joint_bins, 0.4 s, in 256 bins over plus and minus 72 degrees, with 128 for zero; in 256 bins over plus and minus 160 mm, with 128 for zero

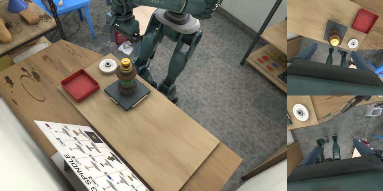R joints 121 51 -95 116 -64 98 -114, 368 -194 261, 0 0 -100, 0 -100 0, 110. L joints 114 20 -94 55 106 -106 -142, 566 164 309, 0 0 -100, 3 -100 0, 110. Torso joints 393. Base. Camera 975 597 857, -44 -35 -83, -66 75 3

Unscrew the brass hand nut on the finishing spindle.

128 128 128 128 128 128 128 255 125 131 128 135 127 131 131 162 128 128 128 128
